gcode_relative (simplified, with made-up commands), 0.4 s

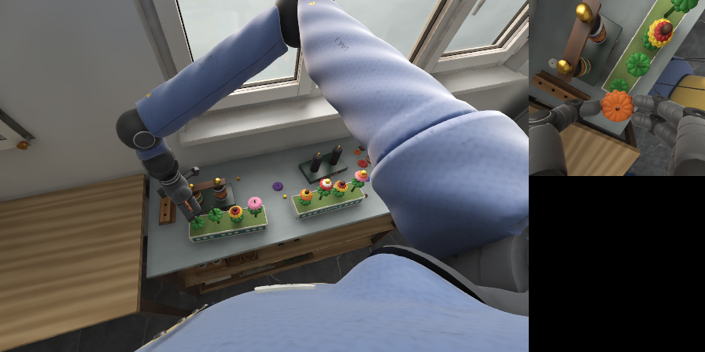R 537 148 958, 0 0 -100, -91 -42 0, 45, tips 0 -35 159, 15 32 160, -15 33 159. Base. Head -15 55. Camera 127 -21 1654, 55 -15 -82, -26 -97 0

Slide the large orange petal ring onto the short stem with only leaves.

G91 G1 X-18.4 Y25.7 Z-41.1 A0.0 B0.0 C0.0 S42.5
